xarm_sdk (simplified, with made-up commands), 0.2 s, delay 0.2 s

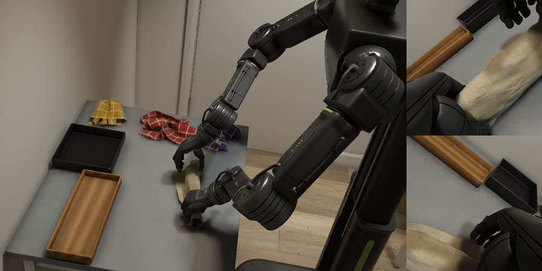R 430 -30 67, -15 12 -98, 99 1 -15, 49, tips 13 9 104, 18 71 106, 4 70 105, -10 69 102, -23 69 92. L 390 94 17, 2 -12 -99, -100 -1 -2, 12, tips 15 -27 105, 18 -52 105, 3 -51 105, -11 -48 103, -24 -48 92. Base. Camera 336 1093 1111, 5 -78 -63, -98 -15 11
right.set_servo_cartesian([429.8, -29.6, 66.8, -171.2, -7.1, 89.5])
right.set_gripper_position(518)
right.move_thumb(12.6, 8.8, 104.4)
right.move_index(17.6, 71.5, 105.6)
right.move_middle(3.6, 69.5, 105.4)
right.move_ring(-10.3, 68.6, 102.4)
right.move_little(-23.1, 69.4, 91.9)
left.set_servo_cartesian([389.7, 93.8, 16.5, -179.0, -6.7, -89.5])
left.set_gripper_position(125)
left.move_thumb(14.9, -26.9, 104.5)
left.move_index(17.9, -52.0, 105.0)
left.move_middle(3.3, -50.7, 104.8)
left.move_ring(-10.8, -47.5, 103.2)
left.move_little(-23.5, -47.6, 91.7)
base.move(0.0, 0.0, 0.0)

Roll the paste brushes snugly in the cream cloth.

right.set_servo_cartesian([446.6, -29.3, 67.2, -167.0, -6.9, 89.0])
right.set_gripper_position(368)
right.move_thumb(12.6, 15.9, 104.4)
right.move_index(17.6, 62.9, 105.7)
right.move_middle(3.7, 61.4, 105.4)
right.move_ring(-10.3, 62.2, 102.4)
right.move_little(-23.2, 63.1, 91.9)
left.set_servo_cartesian([389.6, 94.0, 16.4, -179.0, -6.7, -89.5])
left.set_gripper_position(0)
left.move_thumb(13.5, -38.8, 101.0)
left.move_index(17.6, -45.3, 102.9)
left.move_middle(3.5, -49.0, 104.2)
left.move_ring(-10.5, -45.6, 102.5)
left.move_little(-23.5, -47.4, 91.6)
base.move(0.0, 0.1, 0.0)
